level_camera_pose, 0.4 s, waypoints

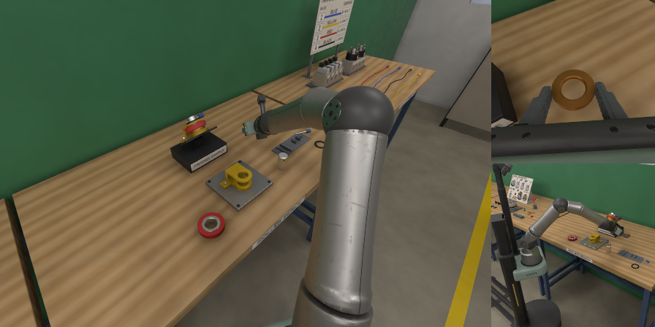R 27 509 775, -25 60 76, 95 0 32, 59. Base. Head -15 42. Camera 593, 0 67 74, 100 0 0
R507627444475560576595500532059 B500500500 E500500

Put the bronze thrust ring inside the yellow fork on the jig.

R508622430469561572592500540049
